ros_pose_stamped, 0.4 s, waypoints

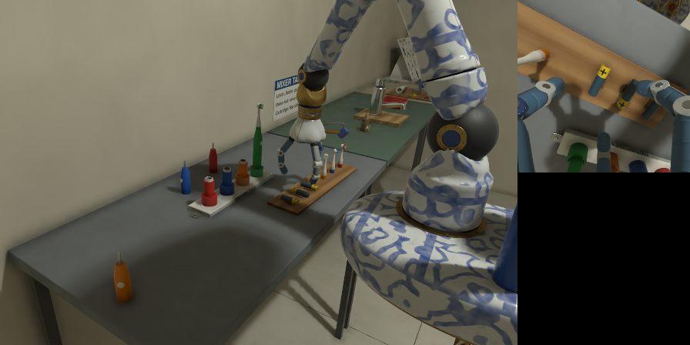R 403 -129 862, 0 0 -100, 15 99 0, 90, tips 0 -58 146, 44 25 147, -45 26 147. Base. Camera 41 739 1274, 46 -79 -41, -86 -51 4
pose: {position: {x: 0.4034, y: -0.1289, z: 0.8615}, orientation: {x: 0.075, y: 0.997, z: -0.001, w: 0.001}}
gripper: {position: 0.0905}
thumb: {thumb_x: 0.0000, thumb_y: -0.0579, thumb_z: 0.1464}
index: {index_x: 0.0437, index_y: 0.0251, index_z: 0.1466}
middle: {middle_x: -0.0445, middle_y: 0.0257, middle_z: 0.1467}
base: {forward: 0.0000, left: 0.0000, turn_left: 0.000}

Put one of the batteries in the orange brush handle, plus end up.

pose: {position: {x: 0.3847, y: -0.1397, z: 0.8369}, orientation: {x: 0.042, y: 0.999, z: 0.000, w: 0.002}}
gripper: {position: 0.0574}
thumb: {thumb_x: 0.0000, thumb_y: -0.0441, thumb_z: 0.1463}
index: {index_x: 0.0258, index_y: 0.0151, index_z: 0.1328}
middle: {middle_x: -0.0268, middle_y: 0.0158, middle_z: 0.1326}
